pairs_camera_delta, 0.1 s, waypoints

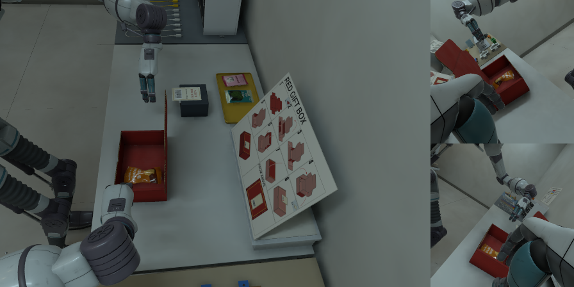R -237 178 812, -11 40 91, -6 -91 40, 32, tips 21 32 153, 30 84 154, 6 84 154. L -246 -202 1188, -8 63 77, -9 -77 63, 76, tips 21 -9 153, 30 -106 154, 6 -106 154. Base. Camera 953, 8 -63 -77

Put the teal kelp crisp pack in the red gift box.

R: position x=+1 y=+0 z=+1 rotation rx=-0.3 ry=-0.3 rz=+0.1 grip=+1 thumb thumb_x=+0 thumb_y=+0 thumb_z=+0 index index_x=+0 index_y=-1 index_z=+0 | L: position x=+77 y=-38 z=+42 rotation rx=+0.2 ry=-0.2 rz=+0.2 grip=+1 thumb thumb_x=+0 thumb_y=+0 thumb_z=+0 index index_x=+0 index_y=+0 index_z=+0 middle middle_x=+0 middle_y=+0 middle_z=+0 | base forward=+1 left=+0 turn_left=+0.0
